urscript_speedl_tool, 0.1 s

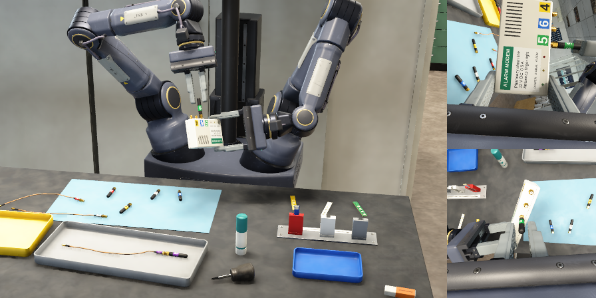R -54 566 1597, 15 88 -45, -98 18 2, 18. L -8 662 1602, -99 13 -7, -15 -88 45, 70. Camera 845, 1 40 92, 100 -1 0

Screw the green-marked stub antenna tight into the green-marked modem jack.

speedl(in_tool([0.000, 0.000, 0.000, 0.00, 0.00, -2.26]), a=5) # right
rq_move(214) # right
speedl(in_tool([0.000, 0.000, 0.000, 0.00, 0.00, 0.00]), a=5) # left
rq_move(116) # left
